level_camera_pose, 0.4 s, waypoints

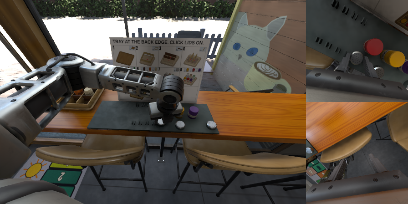R 510 229 160, 0 100 0, 96 0 -30, 70. L 36 382 297, -7 96 26, 98 1 22, 39. Base. Head 17 43. Camera 413, 0 68 73, 100 0 0
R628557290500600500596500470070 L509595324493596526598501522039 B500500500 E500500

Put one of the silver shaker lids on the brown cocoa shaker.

L509592324494597526598500522000 E499500
